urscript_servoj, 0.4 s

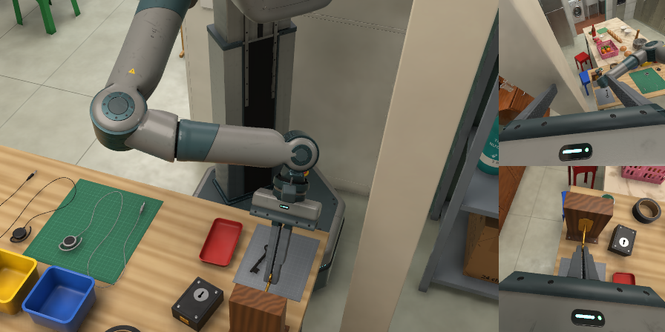R joints 64 44 -86 108 -145 94 110, 647 -329 82, 40 -40 -83, -70 -71 0, 4. L joints 88 18 -37 139 -109 105 52, 480 -15 572, 60 -60 -53, -75 -65 -11, 128. Torso joints 782. Camera 1221 -659 1064, -63 31 -71, 44 90 0
servoj([1.1168, 0.7660, -1.4977, 1.8800, -2.5239, 1.6458, 1.9255]) # right
rq_move(247) # right
servoj([1.5279, 0.3198, -0.6465, 2.4206, -1.9016, 1.8315, 0.9093]) # left
rq_move(0) # left
set_torso([0.782])

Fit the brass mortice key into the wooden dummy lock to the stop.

servoj([1.1212, 0.7731, -1.4941, 1.8538, -2.5236, 1.6238, 1.9029]) # right
rq_move(254) # right
